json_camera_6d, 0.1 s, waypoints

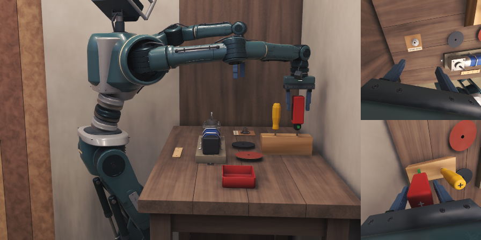R 453 -48 1703, 1 98 19, -100 0 8, 62. L 265 -202 1999, 1 98 18, -45 17 -88, 78. Base. Camera 448, 0 -98 -18
{"right": {"position": [0.453, -0.048, 1.703], "rotation": [-0.075, 0.193, -0.978, -0.997, -0.002, 0.076], "gripper": 0.062}, "left": {"position": [0.265, -0.202, 1.999], "rotation": [0.894, 0.072, -0.442, -0.448, 0.165, -0.879], "gripper": 0.078}, "base": [0.000, 0.000, 0.000]}

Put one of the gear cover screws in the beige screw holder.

{"right": {"position": [0.453, -0.087, 1.696], "rotation": [-0.077, 0.193, -0.978, -0.997, -0.008, 0.077], "gripper": 0.062}, "left": {"position": [0.265, -0.201, 1.998], "rotation": [0.894, 0.072, -0.442, -0.448, 0.166, -0.879], "gripper": 0.078}, "base": [0.000, 0.000, 0.000]}
